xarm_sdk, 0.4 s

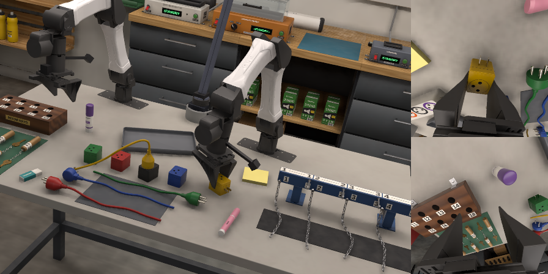R 398 -290 122, 9 4 -100, 4 100 5, 75. L 394 285 25, -3 -10 -99, 94 -33 1, 39. Camera 1614 781 819, -81 -37 -45, -47 87 13
right.set_servo_cartesian([397.8, -290.5, 122.2, 177.3, 4.9, 177.8])
right.set_gripper_position(850)
left.set_servo_cartesian([394.2, 284.8, 24.7, 179.4, 6.1, 70.7])
left.set_gripper_position(446)

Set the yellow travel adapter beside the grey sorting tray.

left.set_servo_cartesian([400.3, 282.7, 57.7, 179.2, 6.1, 71.1])
left.set_gripper_position(333)
